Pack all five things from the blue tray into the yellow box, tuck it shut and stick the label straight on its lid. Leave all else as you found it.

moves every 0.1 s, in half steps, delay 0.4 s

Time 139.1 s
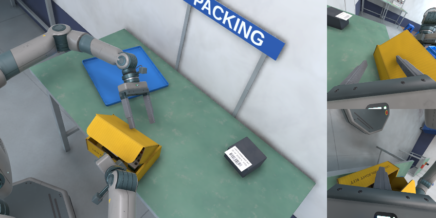C550 R469741379467570563439433543000e489686252 L505730416532555423434454440110e408702507

R518500528505508497500 L512498505496502505500
R524498531501510498500 L510494506489498509500
R530496536500512500500 L508492506484496515500
R534498540500514500500 L506492508483494517500
R537496542500514500500e524484539 L505490510482494518500e511514491
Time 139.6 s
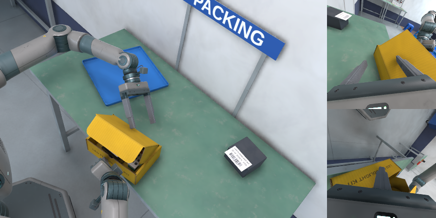C550 R470745384475562574432434532000e488692249 L506731417531555422433455441110e409702506

R537496542501516498500 L505490510480494520500e509512492
R536496541500514497500 L505490512482494521500
R533498539500514497500 L504492511484496518500
R528498532501512498500 L502494513487496515500
R520498522 L501496508491496511500
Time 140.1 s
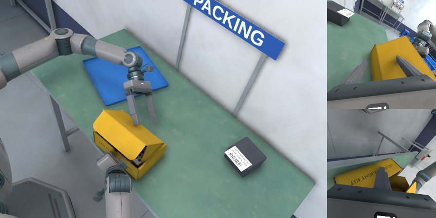C550 R476745391481562576435434538000e491691255 L508729418528549417441441445110e410705505

R512498513500506500500 L499496504495498506500
L499498502
R502498504
hold
hold
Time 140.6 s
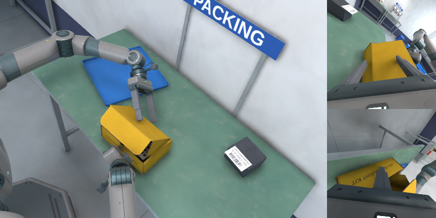C550 R482745397488562578438434542000e495689261 L509728421525543413450429450110e411707504

hold
L494500498504498495500
R498494499 L488502495506494492500
R486476486 L485502495509494492500
R471456470 L485502493509494492500
R458436457
